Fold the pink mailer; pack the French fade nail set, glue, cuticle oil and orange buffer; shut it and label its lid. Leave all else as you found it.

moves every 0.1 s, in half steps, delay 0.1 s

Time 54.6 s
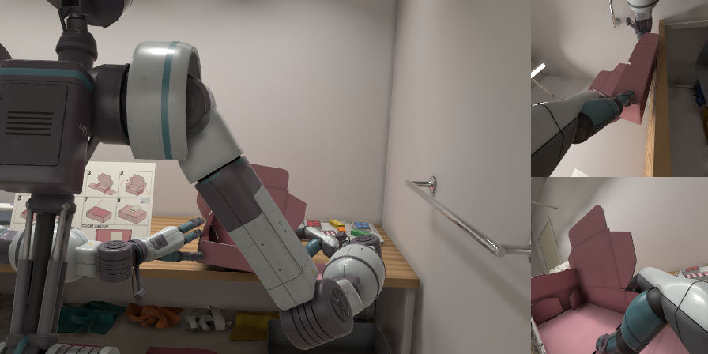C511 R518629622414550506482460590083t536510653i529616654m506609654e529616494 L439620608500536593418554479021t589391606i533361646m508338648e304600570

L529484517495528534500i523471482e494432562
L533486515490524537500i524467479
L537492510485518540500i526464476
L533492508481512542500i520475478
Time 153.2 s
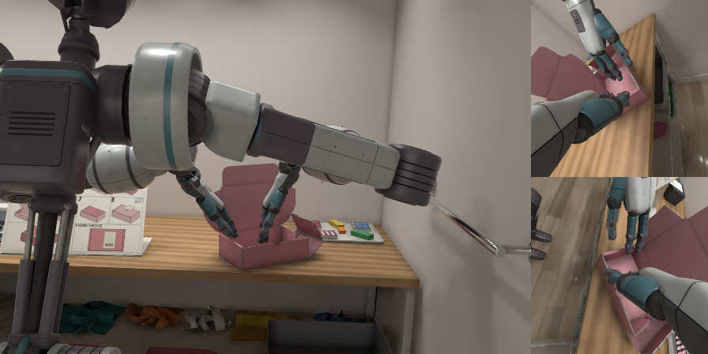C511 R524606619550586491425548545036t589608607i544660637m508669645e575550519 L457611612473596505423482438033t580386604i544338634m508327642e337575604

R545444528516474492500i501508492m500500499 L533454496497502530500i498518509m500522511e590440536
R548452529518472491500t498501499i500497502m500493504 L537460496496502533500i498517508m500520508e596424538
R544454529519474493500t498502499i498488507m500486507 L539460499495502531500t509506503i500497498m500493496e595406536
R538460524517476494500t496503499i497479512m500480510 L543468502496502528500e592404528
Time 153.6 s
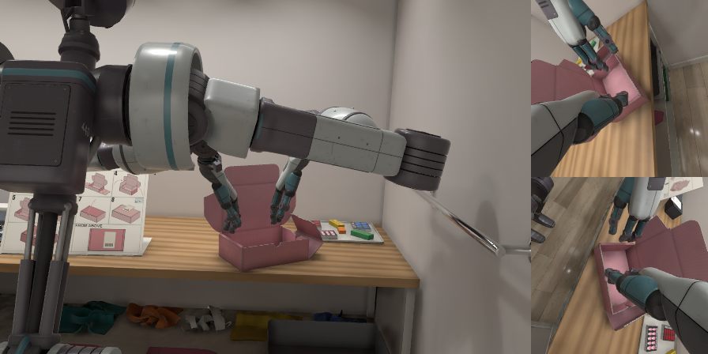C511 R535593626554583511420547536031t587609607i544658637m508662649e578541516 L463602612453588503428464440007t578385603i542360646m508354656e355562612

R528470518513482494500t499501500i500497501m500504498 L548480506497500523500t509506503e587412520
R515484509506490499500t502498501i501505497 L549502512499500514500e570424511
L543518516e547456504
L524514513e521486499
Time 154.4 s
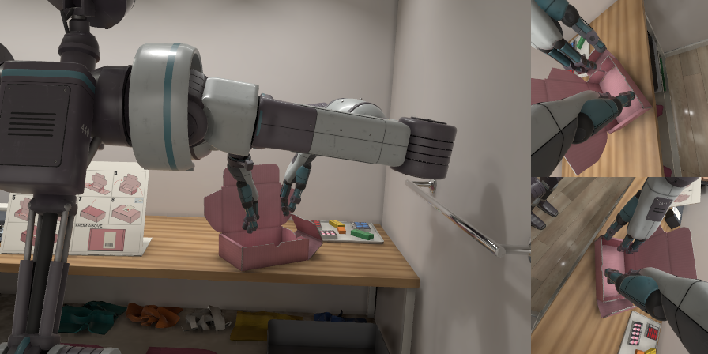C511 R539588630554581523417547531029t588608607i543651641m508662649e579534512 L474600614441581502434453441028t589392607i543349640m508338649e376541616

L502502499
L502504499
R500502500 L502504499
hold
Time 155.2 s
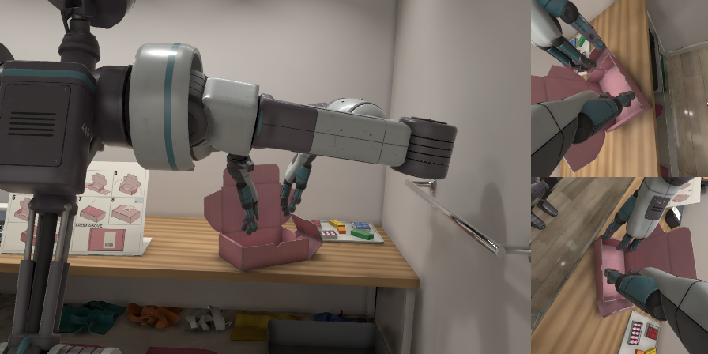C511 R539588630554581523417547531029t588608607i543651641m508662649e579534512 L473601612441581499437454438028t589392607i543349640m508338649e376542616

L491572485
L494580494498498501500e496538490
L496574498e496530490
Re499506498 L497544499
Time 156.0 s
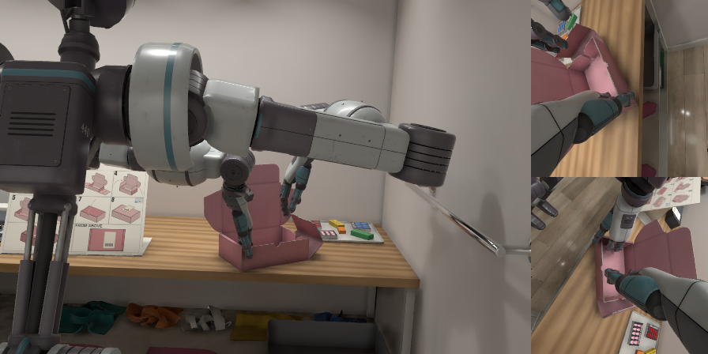C511 R539588630554581523417546531029t588608607i543651641m508662649e579538512 L471620608441581495442453434028t589392607i543349640m508338649e374553613

Re489546505
Re488550503
Re484558505
R498500501e481562507
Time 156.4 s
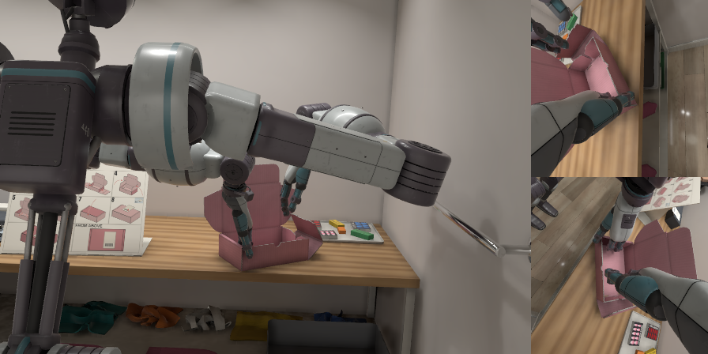C511 R540588630554581523417546531029t588608607i543651641m508662649e577547512 L471620608441581495442453434028t589392607i543349640m508338649e374553613

Re478562511
Re476564510
R499502498502500499500e474564507 L497502499
R501508495510504505500e483548480 L483506499500502500500
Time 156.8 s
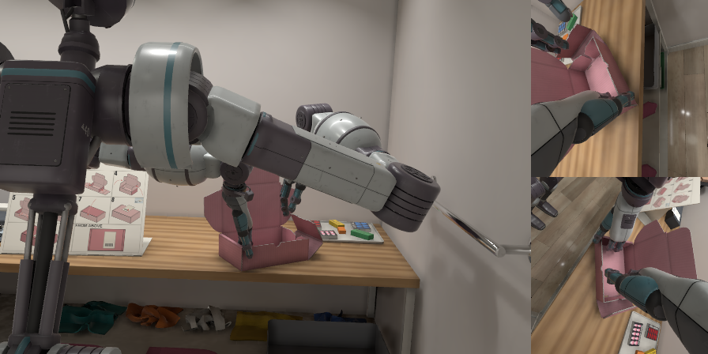C511 R539588630554581523417546531029t588608607i543651641m508662649e572560514 L471620608441581495442453434028t589392607i543349640m508338649e374553613

R502518487517508513500e491536447 L467512499500506500500
R501520483524510516500e487544428 L458508507500510500500
R500520481528510518500 L454502516500514500500t501501500
R502526480529512520500 L451502523500516500500t499500500
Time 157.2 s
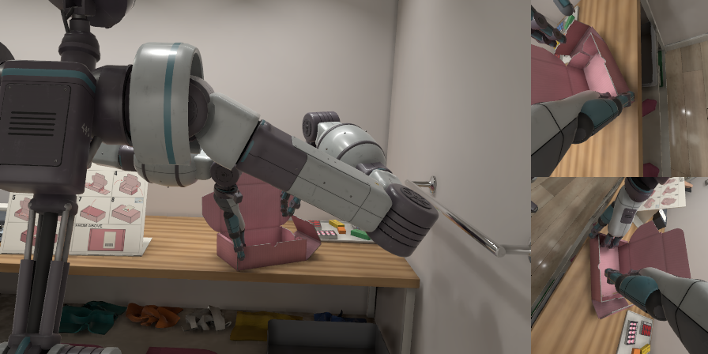C511 R540591628547582531415533541029t588608607i543651640m508662649e569570505 L464621610441581498438453437028t589392607i543348640m508338649e368553614

R503526482529512520500 L452500525500516500500t499500500
R503528482528512518500 L452500525500516500500
R502528480528512518500 L451500523500518500500e444482504
R502528480528512518500 L452500525500518500500e445480503
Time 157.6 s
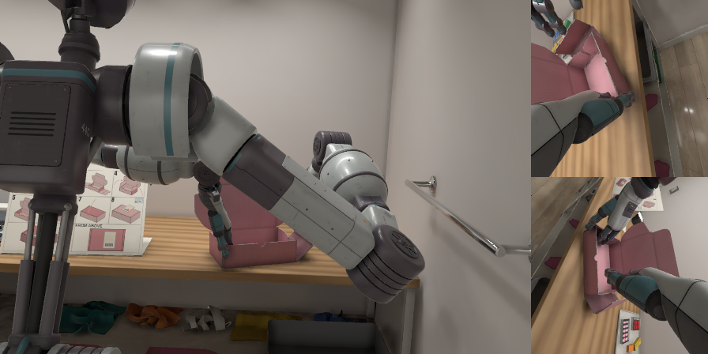C511 R540597624538581544416510553029t588608607i543651640m508662649e559588489 L454621615442581506430454445028t588392607i543348640m508338649e356551616

R502526480529512520500 L453500526498516501500e447482502
R502528480529512520500 L453500526498516501500
R501528483529512520500 L453500526500518500500
R501528483528512518500 L454500528500518500500
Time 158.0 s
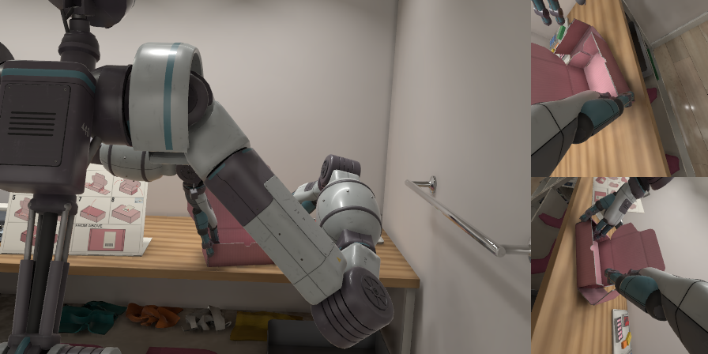C511 R540602620530576558422486560029t588608607i543651640m508662649e542604474 L444621621443581513424453455029t588392607i543348640m508338649e344547616

R500528481528512518500 L454500528500518500500
R502528480528512518500 L455500530500518500500
R503528482528512518500 L455500530500518500500
R502526485525510518500 L457500529501516502500e452480494
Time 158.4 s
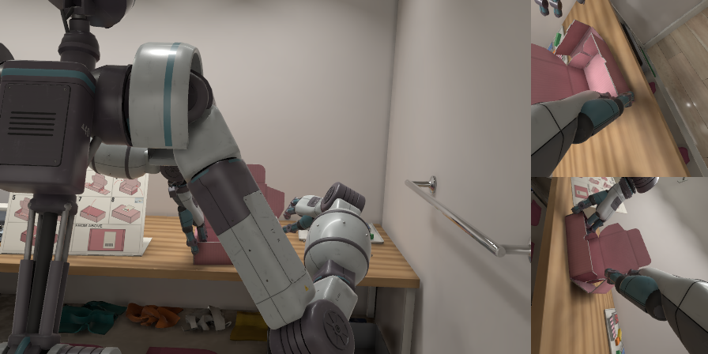C511 R540607617526567570431462562029t588608607i543651640m508662649e523615464 L435621627445581521418454466029t588392607i543348640m508338649e332545615

R502520487520508514500 L460500527501514502500e458480493
R500512493511506507500 L475500517498510501500
hold
hold
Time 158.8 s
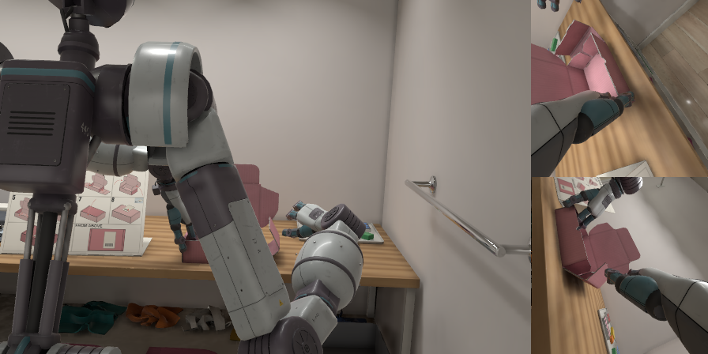C511 R540610615524560576438449560029t588608607i543651640m508662649e509620459 L428621632447581526416453474029t588392607i543348640m508338649e323541613

hold
hold
hold
R497498499 L498500501
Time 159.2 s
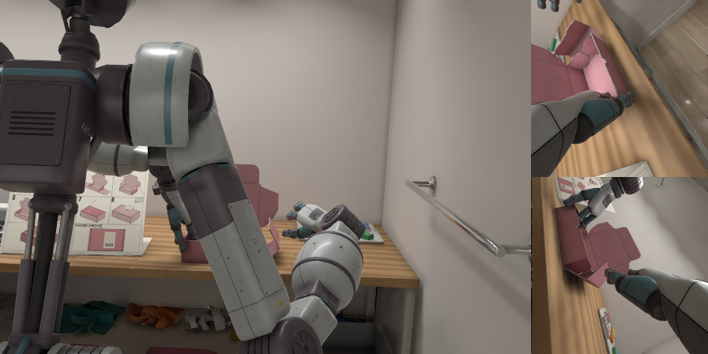C511 R541610615524560576438450560029t588608607i543651640m508662649e509620459 L428621632447581526416453474028t588392607i543348640m508338649e323541613

R496498500 L498500501
hold
hold
hold
R502532499492498502500e501502502 L501508502496500500500
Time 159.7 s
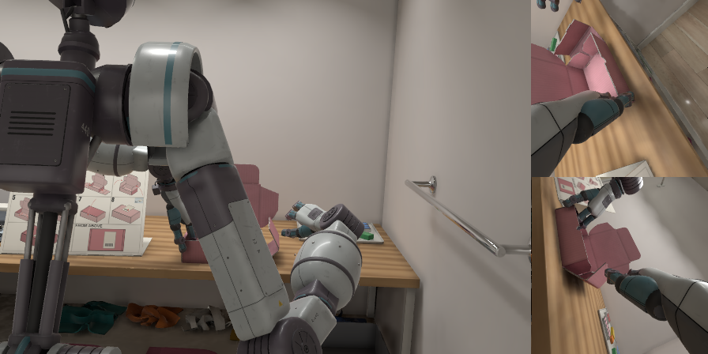C511 R540610615524560576438450560029t588608607i543651640m508662649e509620459 L428621632447581526416453474029t588392607i543348640m508338649e323541613

R503562498484496505500 L504516502491500501500
R503576498475496506500 L508522505489500502500
R502570499471496506500 L505526504489500502500
R501564502467494504500 L500528504491498505500
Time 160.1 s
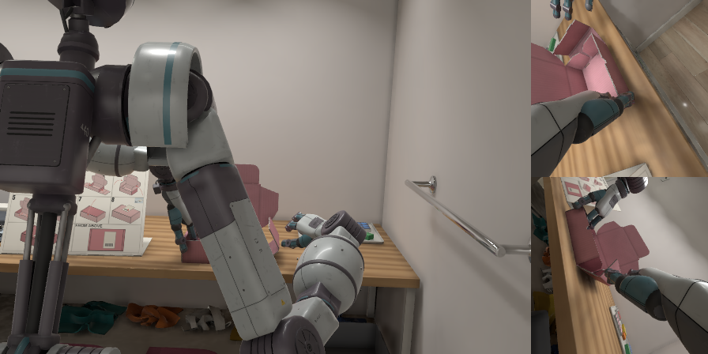C511 R540621614521568570438454563029t588608607i543651640m508662649e511620459 L429622632448582523415453476026t588392607i542349641m506341651e324542613

R497556502467494504500e546484521 Lm504493496
R479544504474496504500e522494517 Lm504491495
R462532502485500502500e494506506 Lm505490495
R451516497498508501500 Lm506488494
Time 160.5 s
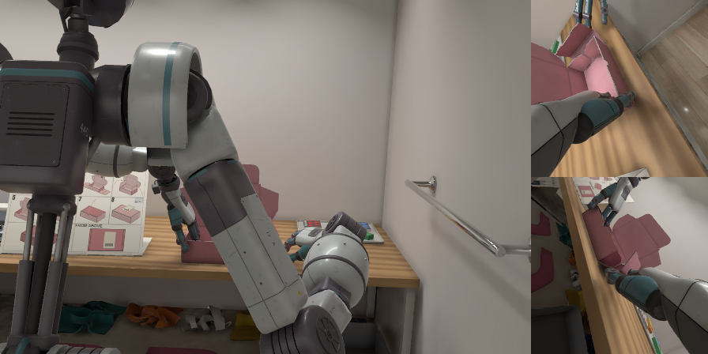C511 R538633613517582555436467570029t588608607i543651640m508662649e519617462 L430623632451584522413456476025t589392607i542349640m505345652e322544612

R454506493510514501500 Lm506486493
R458500493516518500500 Lm506485492
R464496494520520497500 Lm507485491
R466496495521518499500 Lm507484490
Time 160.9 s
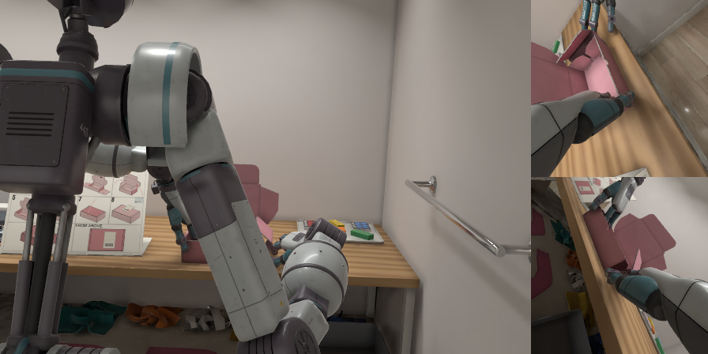C511 R528635611521580556443463573029t588608607i543651641m508662649e506621458 L429623632451585522413456476026t589392607i542349640m506344652e322544612

R470498497522516498500 Lt500499500m507483489
R474500500525512499500e447500462 Lm507482489
R474500504525510499500e480488460 Lt498498500m507482488
R479496520516510500500e487498487 Lt496497499m507486490
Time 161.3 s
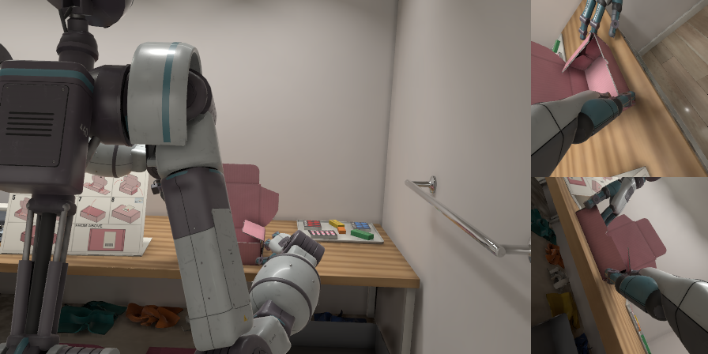C511 R522633610529570565452452573029t588608607i543651641m508662649e489625451 L429623632451584522413456476029t591393607i542349640m506338649e322544612

R483492534509512499500e476514519 Lt494496499i501500500m507494495
R488494531i502503499 Li503499500m504500500
R492500514 Lt499500500i504498499m502503503
Ri504505497 Lt501501500m502505504
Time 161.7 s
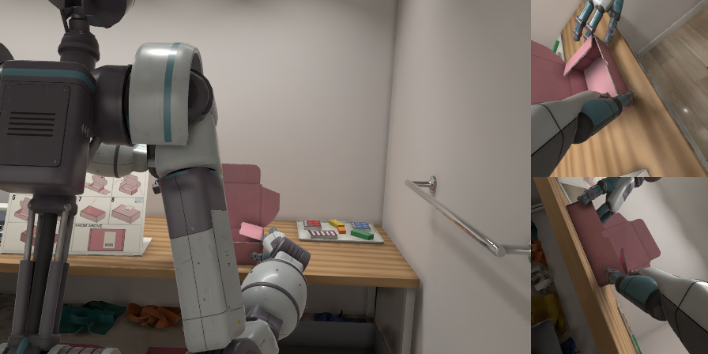C511 R519631615535564569457445572027t588608607i540648643m508662649e486626452 L430623632451585521413456476031t587390606i540350641m511326641e322544612

Ri505505496 Lt501502500i505497498m501507505
R498500504i506506495 Lm500509506
R499492505497502495500i506507495 Li505496498m500511507
R501482506496504490500i506507495e482508513 Lt501500501m499513508
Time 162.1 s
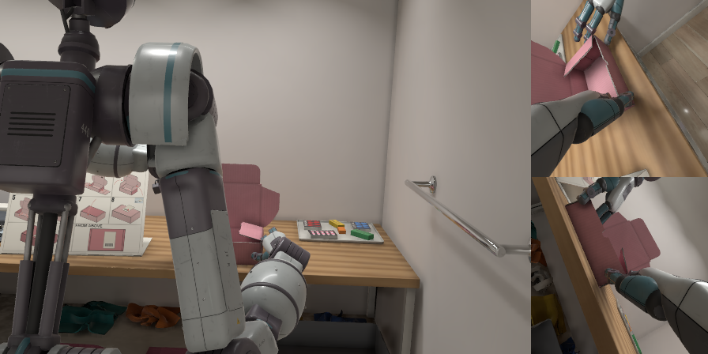C511 R519631615534564569458445572027t588608607i541648643m508662649e485626452 L430623632452585521413456476032t588392606i541351642m511328642e322544612

R502474511503498489500i504506496e544486495 Li504496498m499514508
R502474515511486487500e606462478 Li504496497m499515509
R503480520511476484500e643446481 Li504496497m500515509
R502486522507470484500i501500500e662432493 Lt500501500m500515508
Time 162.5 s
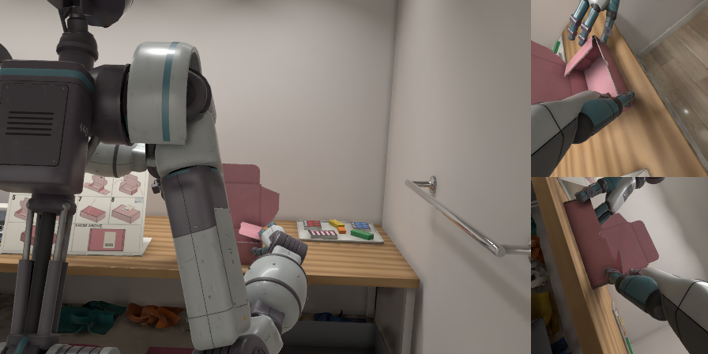C511 R519626617538559571452446570031t588608607i545655638m508662649e492624451 L430623633452585521413457477031t589392607i543349641m508333645e322544612

R501488525505468485500i500499501e667420506 Lt499500500m502513507
R498490524503470486500i500498501e664408515 Li501499500
R498490524500472484500i499498501e653404528 Li500499500
R497488525493470481500i499498501e633410541 Li499500500m503512507
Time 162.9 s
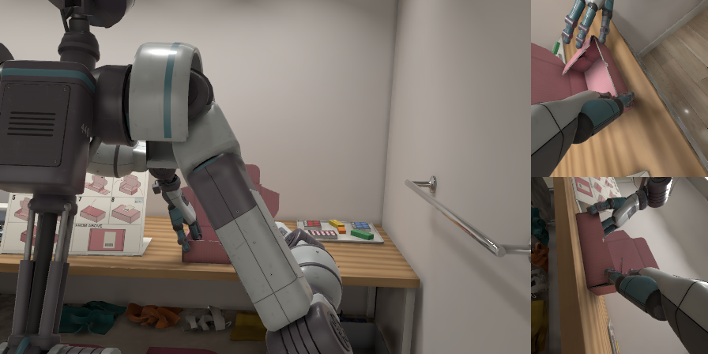C511 R519623621528552581433450555030t588608607i545654639m508662649e525608451 L431623632452585522413457477030t589392607i545347640m506337648e322544612

R495486526489468478500i499498501 Lm503512506
R494484525487468480500 Li498501500
R491486524486472478500i500499501 Li498501501m504507503
R491486524485474476500 Li499501501m504504502
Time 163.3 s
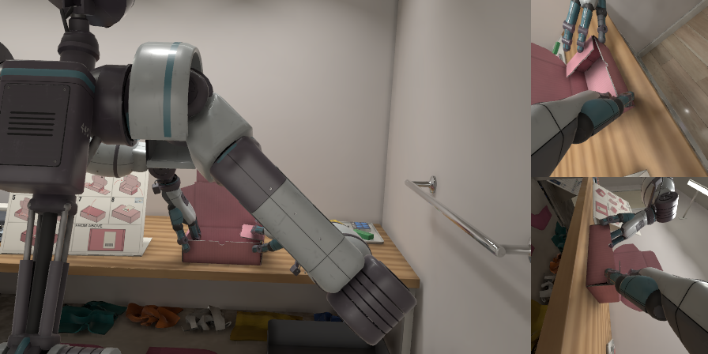C511 R518620626517554583416464541029t588608607i543652640m508662649e548592461 L430623632452585522413457477026t589392607i544347640m506344652e322544612

R487488522484476474500 Lm505501501
R486490520483478473500 Lm505500501
R485490518482480471500 Lm505499500
R486490520482482471500 Lm505497499
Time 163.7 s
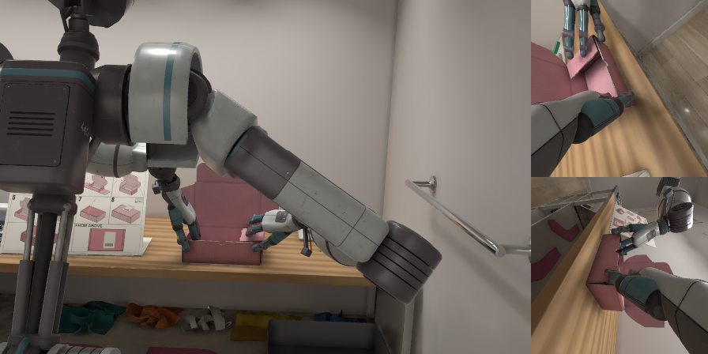C511 R515617630514559580405484528029t588608607i543651641m508662649e562579473 L430623632452585522413457476025t589392607i543348641m506345652e322544612

R485496518479486473500e536452570 Lm506496498
R488504514474492476500e527464570 Lm506495498
R493508511469500479500e519474573 Lm506495497
R495512510467504480500e509488576 Lm506494497
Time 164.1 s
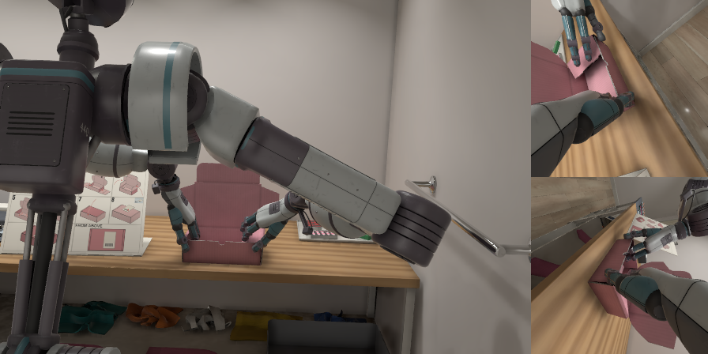C511 R512616632518567572402507518029t588608607i543651641m508662649e570568488 L430623632452585522413457476026t589392607i543348641m507343652e322544612

R496512512465506481500e499504578 Lm506493496
R498516513465506481500e490518579 Lm506492496
R502514508468512482500 Lm506491495
R505512501472520484500
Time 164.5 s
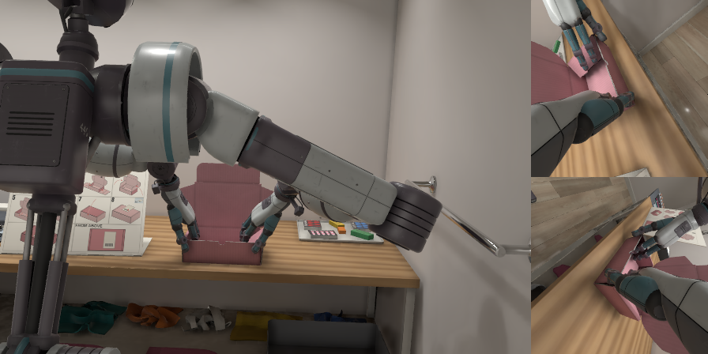C511 R511619633531579553405526518029t589608607i543652641m508662649e570568504 L430623632451585522413456476026t589392607i543348641m508343651e322544612

R508508498476524487500 Lm506490494
R508508498481522488500 Lm506489494
R506506499488514491500 Lm505489493
R505504501492506495500 Lm505488493
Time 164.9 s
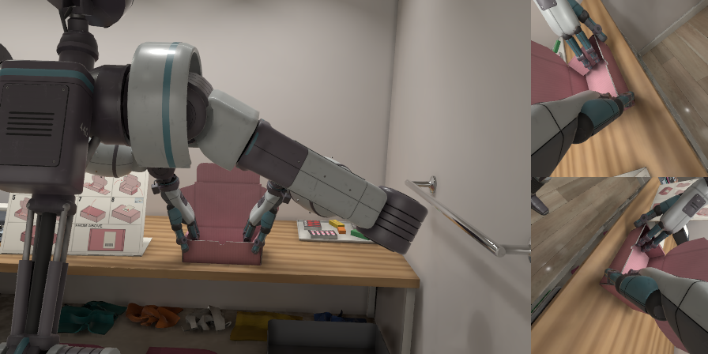C511 R513620632546582533411538526029t589608607i543653640m508662649e567573514 L429623632451585522413457476027t589392607i543348641m508342651e322544612

Ri501498501 Lm505488492
Lm505487492
R502504503500500500500
R504506502498504497500 L498518501497502514500m505487491
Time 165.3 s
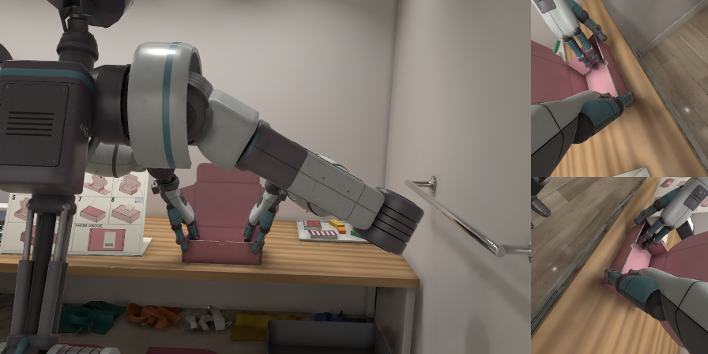C511 R513620631548583530413541527029t588608607i543653640m508662649e566574516 L429623632451585522413456475027t589392607i543348641m508341650e322544612

R508506502493510493500 L496512500506502513500m505486491
R515504502492510491500i500498501 L496500500507500512500
R521498499496506493500 L494488501505500511500i500501500m498504503
R523496500 L491482501m496509506
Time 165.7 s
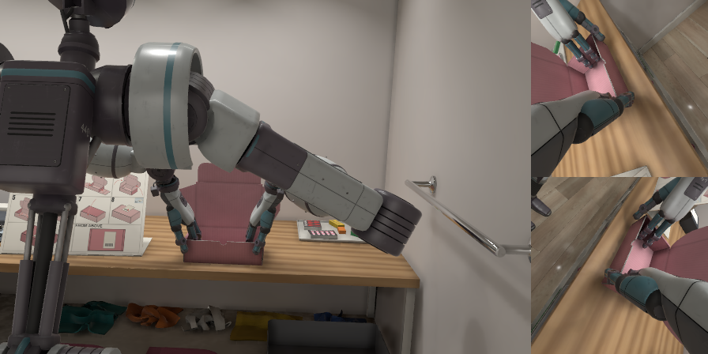C511 R515621631552582524416545530029t589608607i544652640m508662649e565575518 L429623632450583526414456474034t589392607i543347640m513327642e322543612

R524496497499502498500i499498502 L487484498m496509506
R524498497 L485490498i499503501e493484500
R523498500m500498501 L482494502i499504502m499503502
R520498502i499494503 L485498502i499506503m499504503
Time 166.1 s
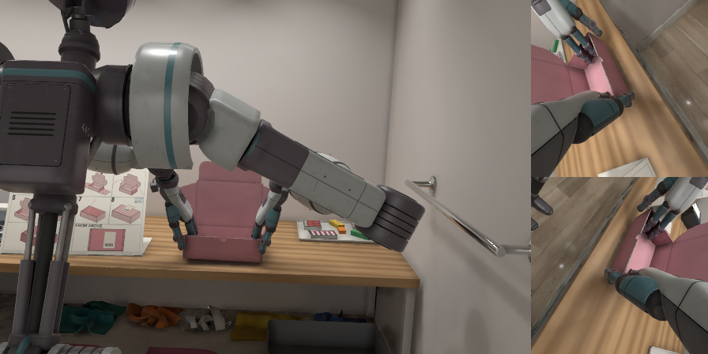C511 R519620630553581523417546531032t589608607i544655639m508665647e567572517 L427619632448581526415454475032t589392607i543345638m509334647e321540613

Rm499494504 L487504501501498502500i499508505m498507504
R514502501i498490506m499492505 Li499509506m498508505
Ri498489507m499490506 Li498510507m498509505
Ri498487507m499489507 Li498511507m498510506
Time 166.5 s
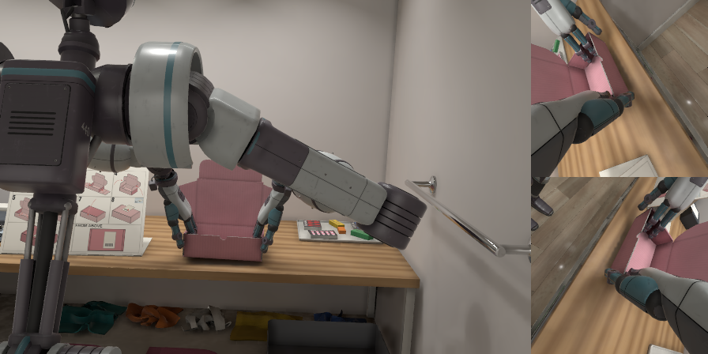C511 R521619631553582523416545531035t588608607i544657637m508668645e567571516 L426618632448581527415454474033t589392607i543343637m509333646e321539613

R513504502i498486508m499488507 L487506501i498512508m498511506
R513512502i498486508m499487507 L485512502i499513508m498511506
R514520501i497485508m499487507 L485522502i499513508m498512506
R516526500i497484509m499486508 L485528502i499514508m498512506
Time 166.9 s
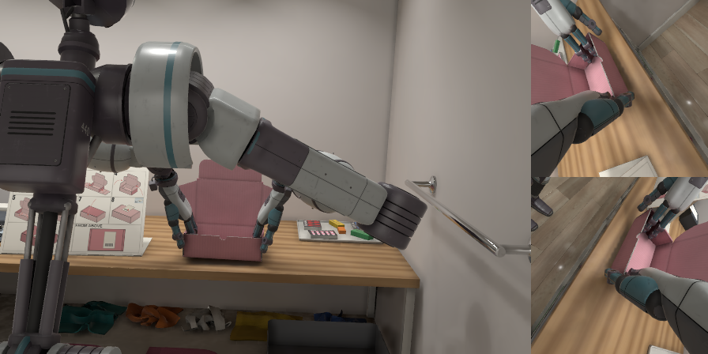C511 R520620631552582523416545530033t588608607i544656638m508666646e567571516 L427619632448581527415454474032t589392607i543345639m508335647e321540613

R517528501i497484509m499486508 L485530502m498512507
R517524501i498483509m500485508 L483522503i498515507m499512507
R520518502 Li499515508m499513507
Ri499484508m502486507 Li499515508
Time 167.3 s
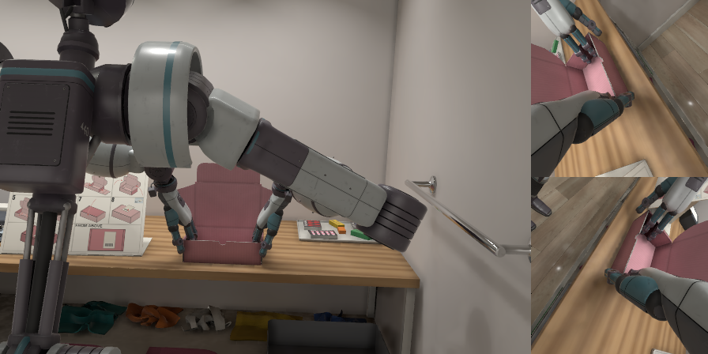C511 R520622630550583524415543530031t589608607i542653639m506664648e567572514 L427622632449582527414455475031t589392607i542346639m507336647e321542612

L484512505i499516508m500514507
Ri499484508m502486507 Li499516508
L487512506495496508500i499516508m500513507
Ri499484508m502486507 L495516508489496509500i499516508m500513507
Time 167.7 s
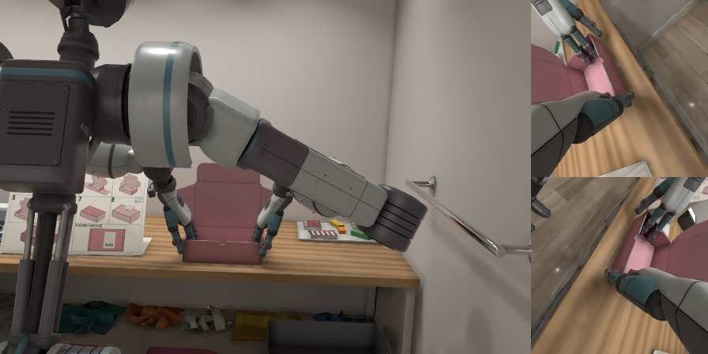C511 R519623630549583524414542530030t588608607i542653640m507663648e567572514 L427623632450582528414456475030t589392607i542347640m507337648e320543612

R509504504i500484508 L502518511487496510500i499516508m500513507
R495488508497502488500m502486507 L504520510487496510500
R490462511495502489500m502487507 L500522507i500512505
R494438513494502490500m501490505 L494522506494496513500i500508503m501505503
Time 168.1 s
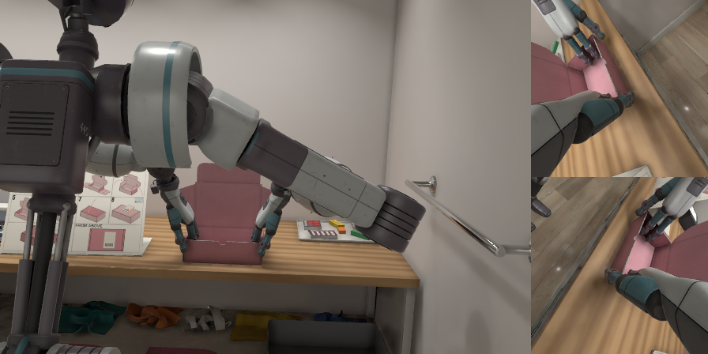C511 R518622631551583524415543530026t589608607i543648642m508659650e566573516 L429623633451584522413456477022t589392607i542354644m506344652e322543612

R497446523486500488500i498491504m501493504 Li500504501m502501501
R500472535475502482500i497492504m500494503 Li500500499m502499500
R500490547468502482500i497493503m500495502 Li500499499m503498500
R498494550467502480500i497495503m500496501 Li500499499m504497499
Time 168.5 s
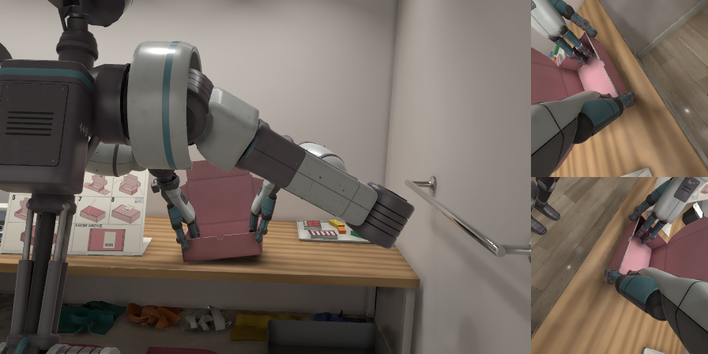C511 R516612634557581516419552525024t589607607i544646644m509657652e562574529 L430622633452585522413457477021t589392607i542356644m506345652e322544612

R495494545471502483500i498497502m500498501 Li500499500m504497499
R492494537474502485500t496504499i499499501m501499501 Li500500501m505496498
R495496526482502490500t495505499i500500499m501500500e476492557 Li500501501m505496498
Ri500502498 Lm506497498e525494510
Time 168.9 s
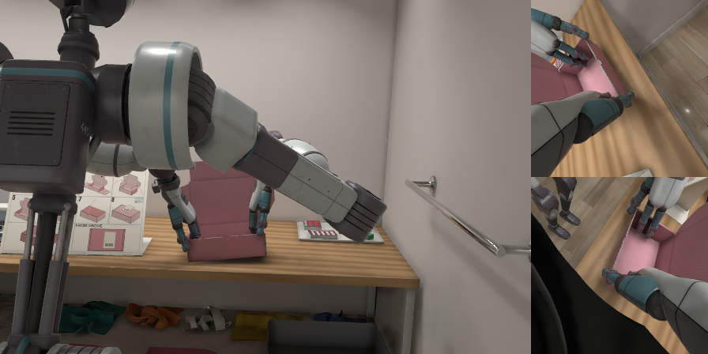C511 R516611641566575500425565513025t591606607i541644645m508658651e553576548 L430623633452585522413457477027t589392607i543349640m506341651e322544612

Rt499500500i501505497m499500500 Lm505497498
Rt500499500i501506497m498501500 Lm506497498
Rt501499500m498501500 Li499504503m506497498
Ri501503498m498500500 Lm506496498
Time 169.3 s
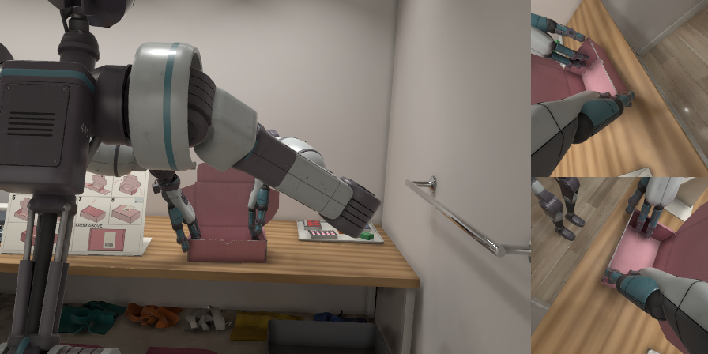C511 R515610642567574497427567511026t588609607i542649642m509660650e552575552 L430623633451585522413456476028t589392607i544348640m506340650e322543612

L491520501494500513500i498505503
Rm498500500 Lm506496498
R501504506500500500500 Lm507496498
R509506515499494503500e509480504 Li498506504m507495497
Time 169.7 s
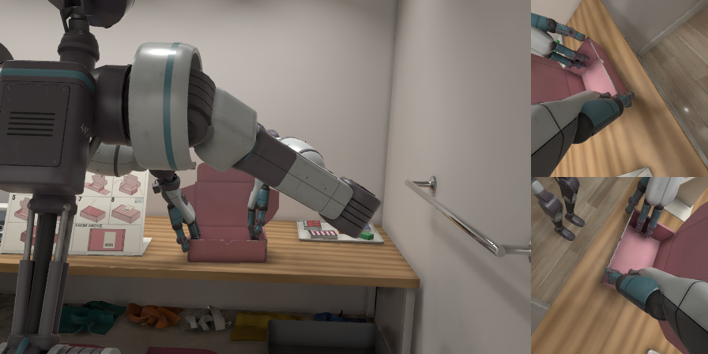C511 R515610643567574497427567511029t589608607i543652640m508662649e552575552 L430623633451584522413456476028t589392607i543347640m507340650e322543613

R515512524499488503500m498499500e516468504
R522522524502488503500e515478498
R522532517505492501500 Li498507504m508495497
R518532506510498501500m499497501 L491522501m508494497
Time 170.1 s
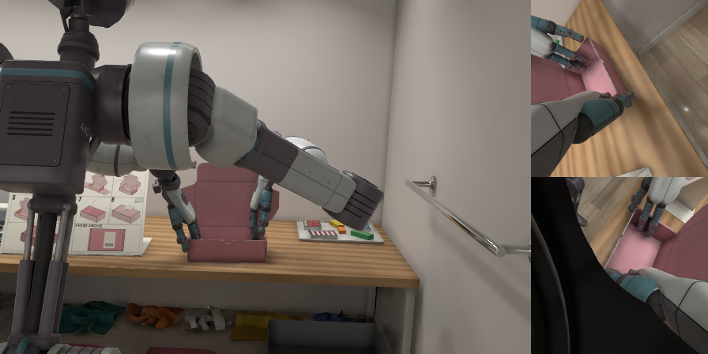C511 R517612646566575502425565506029t589608607i543652640m507663648e554571552 L430623633451584522414456476028t589392607i543347640m507340650e322543613

R512528500512500500500 Lm508494496
R511532495512500497500i499498502m499496502 Lm508494496
R513534494513500494500t497501501m499496503 Li498508504
R513534494t497501502m500496503
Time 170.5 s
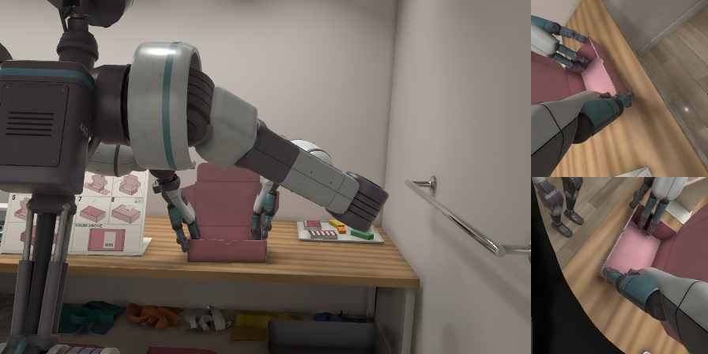C511 R519615647562578506422562508030t591608606i544653640m507663647e556571549 L430623633451584522414456476030t589392607i543347640m508337648e322543613

Rt496501502i498497501
Li498508505
Rt497499503i499497501m500496503 Lm506499500
R508528498t496500503m501496503 Li498509505m505500500
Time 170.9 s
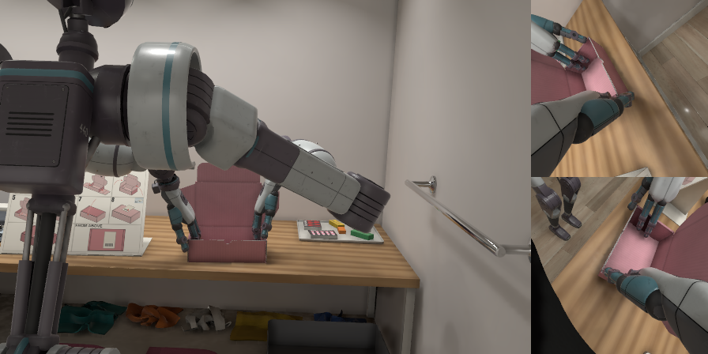C511 R519616646560580505420559509029t590608606i543652640m507663648e556571548 L429623633451585522413456476030t589392607i543347640m509335647e322543612

R504516502506496480500 Lm505500500
R498504508500496477500t495500502i500498502m501496502
R496494512497496476500t496500502 Lm505500500
R494488513499496479500m501496502
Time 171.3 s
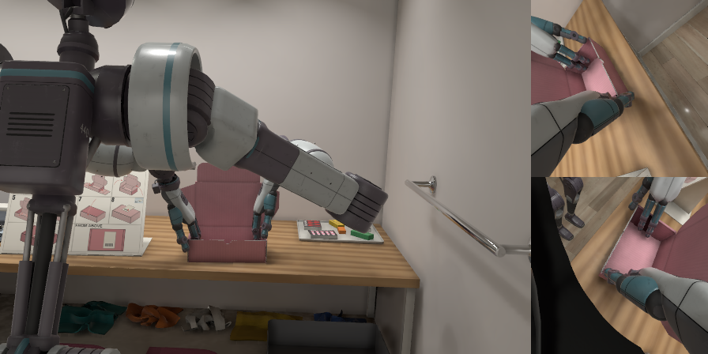C511 R519615647563578503422562506029t589607607i542651641m507662649e555572550 L430623633452585522413457476029t589392607i542348640m509336648e322543612

R495494510503496482500 Li499508505m504501500
R497500507507498484500t502500499
R500508500509498485500t503500498 Lm504501501
R503514498511498484500
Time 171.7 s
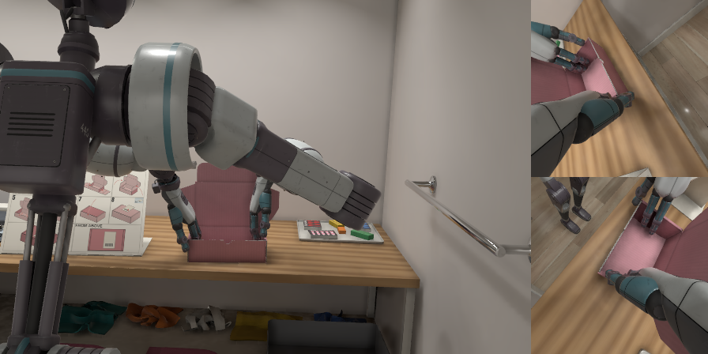C511 R517613648570571505429570504029t586608609i543652641m509662649e552572554 L430623633451585522413456476029t589392607i542348641m509337648e322543612

R502518496512498481500m498495502 Lm503502501
R504520495514498477500t500502498m497494502 Lm503502501
R505522497514498477500m497494503 Li499509504
R507524496515496479500m497494503 Lm503503502
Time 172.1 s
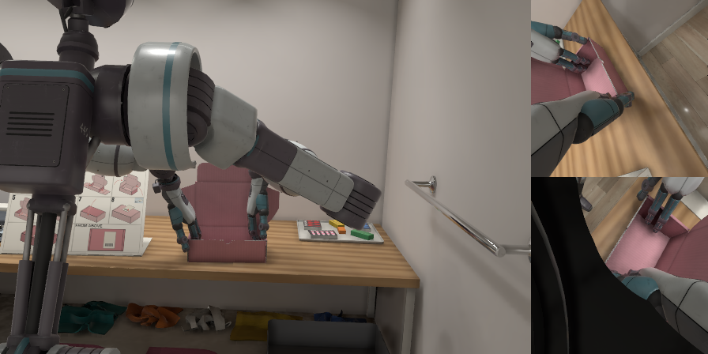C511 R516612648575565510434575506033t592604608i543652640m510663648e553572554 L430623633451585521413456476029t589392607i542348641m509336648e322543613

R510524496515498482500t494506498i499496502m497494504
Rt493507498 Li500509504
Rt492508497m497494504 Lm503504503
Rt491509496 Lm502505503
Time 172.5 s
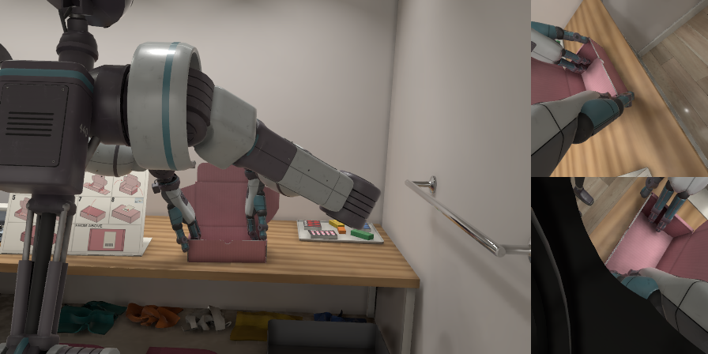C511 R515612647578562512437577507034t594603608i543652640m508663648e552572554 L430623633452585521413456476030t589392607i542348640m509336648e322543612

R512524500t491509496 L492520502
R512520504509500488500t490510496i500496502m498493504 L495514499498496515500i500509505
R511516507504502491500t489511495i500495502 L498506497502492515500m502505503
R510508508501502495500t488511495 L501500495504490514500m502506503
